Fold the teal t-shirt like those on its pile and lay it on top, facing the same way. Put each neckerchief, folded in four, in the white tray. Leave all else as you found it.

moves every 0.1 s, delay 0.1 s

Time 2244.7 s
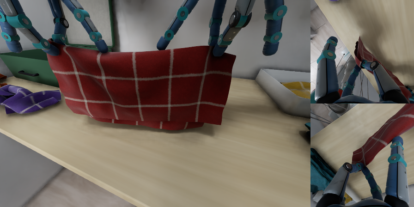C534 R524506297500600500507500600000t500495622i585500617m500507621r425500622e594436283 L460506302500600500508500600000t500502623i576500622m500490622r422500621e389442287 E504534

R501513510498500500500 L501514510498500500500
R501513514497500500500 L501513514497500500500
R502513518497500501500 L501512517497500501500
R502512519497500501500 L501512519497500501500
R502512518496500500500 L501512518497500500500e508508507
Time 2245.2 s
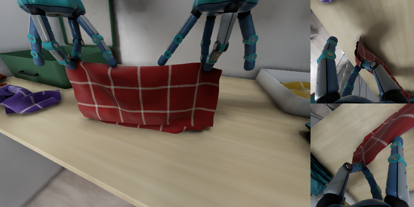C534 R525514304499600495508505600000t500495622i585500617m500507621r425500622e593442286 L460514309499600495508505600000t500502623i576500622m500490622r422500621e392447291 E504534

R501512517496500500500 L501512517497500500500e509507507
R501512517497500500500 L501512517497500500500
R501513517497500500500 L501513517497500500500
R501513517497500500500 L501513517497500500500
R501513516497500500500m500468471 L501513516497500500500
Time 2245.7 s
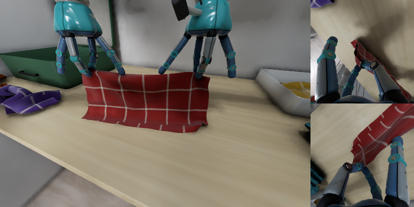C534 R526522314499599488508512599000t500495622i585500617m500507621r425500622e590450289 L461522319499599489507511599000t500502623i576500622m500490622r422500621e397452295 E504534

R502513516497500501500 L501513516497500500500
R501513515497500501500 L501513516497500500500
R501513516497500500500 L501513516497500501500
R501514515497500500500 L501514515497500501500
R501514515497500500500 L501514515497500500500
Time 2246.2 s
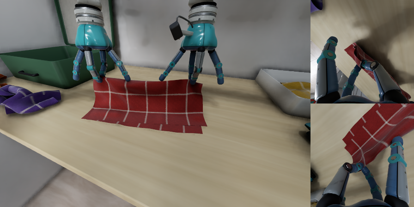C534 R527530323499598481507519598000t500495622i585500617m500507621r425500622e585458291 L462530328498598482507518598000t500502623i576500622m500490622r422500621e403459299 E504534

R501514516497500500500 L501514515497500500500
R501514515497500500500 L501514515497500500500
R501515514497500500500 L501515515497500500500
R501516514497500500500 L501515514497500500500
R501516513498500501500 L500516512497500500500
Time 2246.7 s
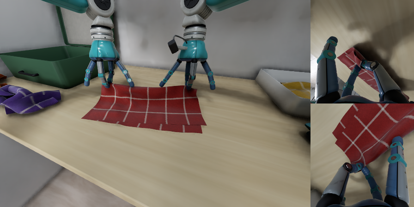C534 R527539332499597475507525596000t500495622i585500617m500507621r425500622e577467293 L463539337498597475507525597000t500502623i576500622m500490622r422500621e411467302 E504534

R501515511498500501500 L500515511
R501514508498500500500 L501513509499501501500
R500511506 L500511506499500501500
R500508504499500500500 L500508504499500500500
R500503502
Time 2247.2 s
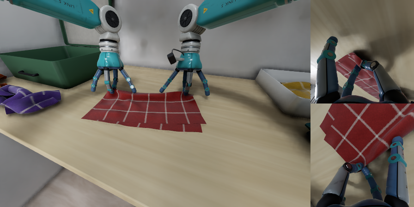C534 R528547337498596471507529595000t500495622i585500617m500507621r425500622e567476293 L463547342498596472507529596000t500502623i576500622m500490622r422500621e420474303 E504534

hold
hold
R500498500t500524481 L500498500500500500500
R500498501t500517487i502500498m500475481r495500497 L500498501t500480485i505500497m500530478r496500497
R500498501t500502497i505500496m500493495r486500492 L501498501t500499495i512500493m500511493r488500492
R500497501t500492501i510500492m500505501r486500492 L501498501t500507500i515500491m500501500r486500491
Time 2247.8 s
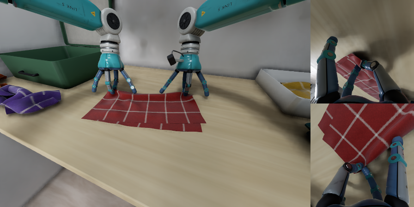C534 R528548338498596471507530595000t500495622i585500617m500507621r424500622e565478293 L463548343498596471508529595000t500503623i577500621m500490622r422500621e421475303 E504534

R500497501t500484501m500514502r489500493 L500498501t500517500m500489501r486500491
R500498501t500489502i507500494m500511503r491500493 L500498501t500511501i509500493m500492502
R500498501t500488501m500513502r493500494 L500498501t500513500i507500494m500487501r496500496
Rt500496501m500505501 L500498501t500503500i505500496m500495500r498500498
R500498501t500490500m500511500 L500498501t500509500m500489500r497500497
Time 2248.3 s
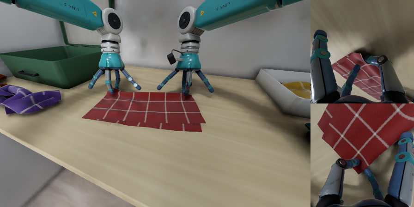C534 R528547339497596471507530595024t500481623i595500609m500518623r406500611e563478293 L463547344498596471508529595021t500518623i593500611m500483623r406500611e423475303 E504534

R500498501t500497500m500504500 L500497501t500503500m500495500r498500498
R500498501t500494500m500507500 L500497501t500508500m500491500r498500498
R501498501 L500498501
R500498500 Lr498500498
hold
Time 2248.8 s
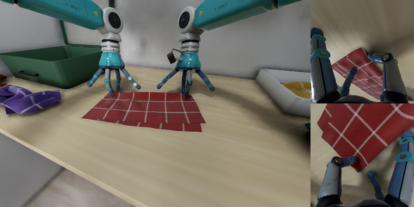C534 R528547340498596471507530595043t500472623i596500608m500528623r404500609e561478293 L463547345498596471508529595042t500528623i596500608m500472623r407500611e424475304 E504534

hold
Lr498500498
R500498500 L500497500
R500494501501500500500 L500492501501500500500r498500498
R500488501502500499500 L501486501503500500500r498500498
R501483501503500499500 L500479501505500500500
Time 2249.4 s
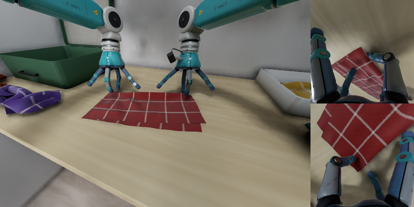C534 R528546340498596471507529595045t500471623i596500608m500529623r404500609e561478293 L463546345498596471508529596045t500529623i596500609m500470623r409500613e424475304 E504534

R501480501504500500500 L498474501506500499500m500501500r494500495
R500479501505500500500 L495471500506500499500t500496499i499500501m500506498r495500495
R500481498506500500500 L491472497506500500500t500501500i500500499m500501500r494500495
R500484492508500499500 L485473491505500500500t500497499i499500501m500505499r498500498
R502486486509500499500e530475498 L480475486505500499500t500501501i501500499m500498501r498500498
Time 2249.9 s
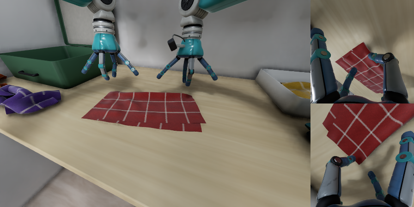C534 R528537341499598479507521598045t500471623i596500608m500529623r404500609e569469294 L461533346498598482508518598041t500528622i596500609m500473622r406500610e415465302 E504534

R503488478510500500500 L476476483505500499500
R503490473510500500500 L474477481505500500500
R503493473510500499500 L476479480505500500500
R502497475509500499500 L478480480504500500500
R502501476508500500500 L478480480503500500500
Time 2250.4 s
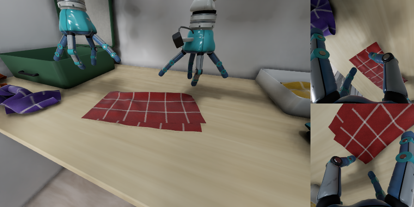C534 R529532331500600499508501600045t500471623i596500608m500529623r404500609e586456291 L448521337499600492508508599043t500529623i596500608m500472623r404500608e395455294 E504534

R502504477508500500500 L480481479503500500500
R501506478508500499500 L482484479503500499500e477486479
R501507481507500499500 L484486481503500499500
R500507485505500500500 L487489484502500500500
R501505489503500500500 L491492489
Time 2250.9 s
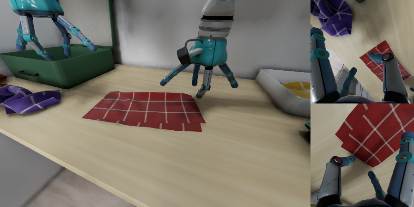C534 R530535319501599514507486599045t500471623i596500608m500529623r404500609e592452289 L438512327500600499508501600043t500529623i596500608m500472623r404500608e381447283 E504534

R500502494 L495496494501500500500
hold
hold
hold
hold
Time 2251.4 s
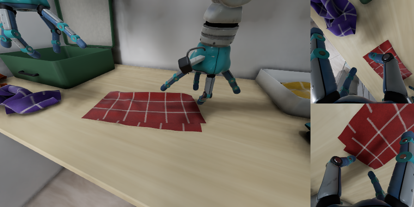C534 R530536317501599516508484598045t500471623i596500608m500529623r404500609e592452289 L435510324500600501508499600043t500529623i596500608m500472623r404500608e378446280 E504534

R501501499501500500500
R502503498
R503505496
R503507495
R503510495
R503511496
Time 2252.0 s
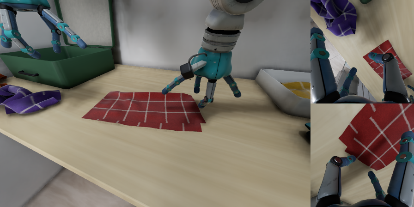C534 R531539316501599517508483598045t500471623i596500608m500529623r404500609e593453289 L435510324500600500508500600043t500529623i596500608m500472623r404500608e378446280 E504534

R502511496
R501510497
R501510497
R501509498
R500507499
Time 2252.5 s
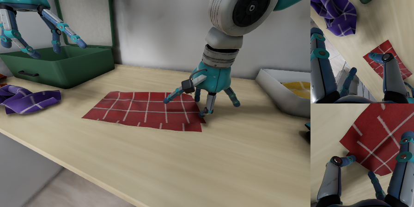C534 R532546314501599517508483598045t500471623i596500608m500529623r404500609e593457289 L435510324500600500508500600043t500529623i596500608m500472623r404500608e378446280 E504534

R500504499
R500501499e496499501 L500498499
hold
hold
hold
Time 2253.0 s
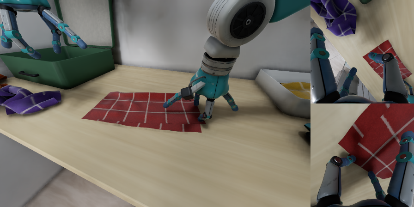C534 R532549314501598517508483598045t500471623i596500608m500529623r404500609e592458290 L435511324500600500508500600043t500529623i596500608m500472623r404500608e378446280 E504534

hold
hold
R499499498
R499499497
R498499495
R497498494
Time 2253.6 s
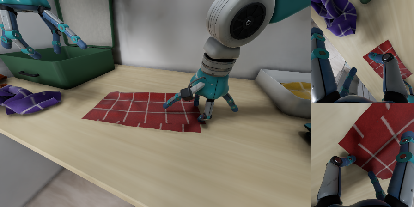C534 R532549313501599517508483598045t500471623i596500608m500529623r404500609e592458290 L435511324500600500508500600043t500529623i596500608m500472623r404500608e378446280 E504534

R496498494
R496499494
R497499495
R498499496
hold
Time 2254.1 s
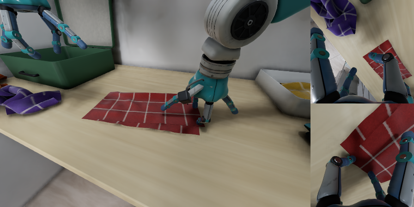C534 R530549311501599517507483598045t500471623i596500608m500529623r404500609e591458290 L435511324500600500508500600043t500529623i596500608m500472623r404500608e378446280 E504534

Rt500499500
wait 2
R500497498
R499496498
R498497497
R498498496
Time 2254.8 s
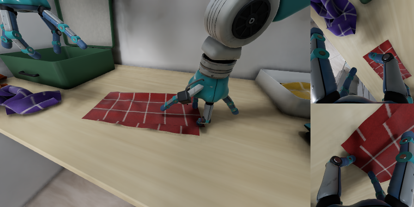C534 R530548310501599517508483598046t500470623i596500608m500529623r404500609e591458290 L435511324500600500508500600043t500529623i596500608m500472623r404500608e378446280 E504534

R497498495
R497498494
R496498493
R496499494
R497499495
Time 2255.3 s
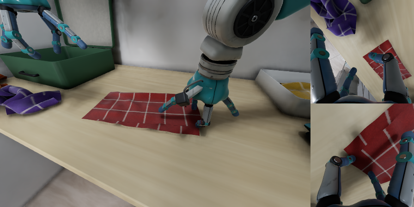C534 R528548307501599517508483598046t500470623i596500608m500529623r404500609e590458290 L435511324500600500508500600043t500529623i596500608m500472623r404500608e378446280 E504534

R498499496
hold
R500498499
hold
hold
R501497500498501500500
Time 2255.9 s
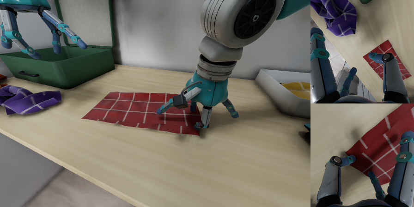C534 R528548306501599517508483598046t500470623i596500608m500529623r404500609e589458290 L435511324500600500508500600043t500529623i596500608m500472623r404500608e378446280 E504534

R503495502496502500500
R504494505494502501500
R505495507493502501500
R506497509492502501500
R506499511492501501500
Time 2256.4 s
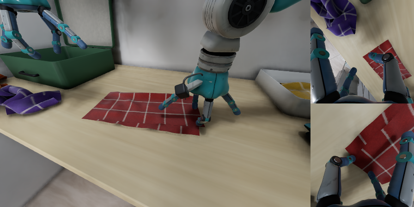C534 R529546308501600509511491599046t500470623i596500608m500529623r404500609e591458290 L435511324500600500508500600043t500529623i596500608m500472623r404500608e378446280 E504534

R504503507495500500500
R502506502
R500506500
R500506499500500500500
hold
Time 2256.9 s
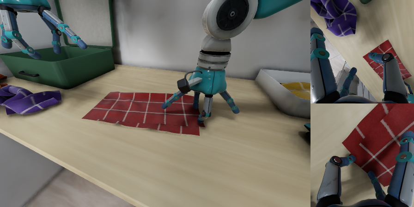C534 R531549311500600501511499599046t500470623i596500608m500529623r404500609e592461290 L435511324500600500508500600043t500529623i596500608m500472623r404500608e378446280 E504534

R500500499
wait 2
Rt500505500m500494500
hold
Rt500505500
Rt500505500m500494500
